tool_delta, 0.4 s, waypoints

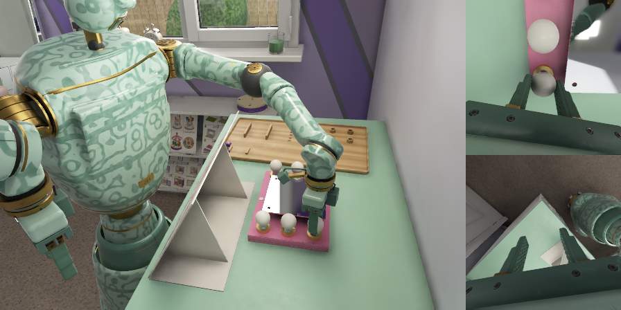R -305 418 370, 0 100 0, -72 0 69, 53. L 168 625 638, -1 100 -1, 46 1 89, 38. Base. Camera 700, -4 54 84, 100 7 0

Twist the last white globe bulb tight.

R500500500 L499500499501500500515 B500500500
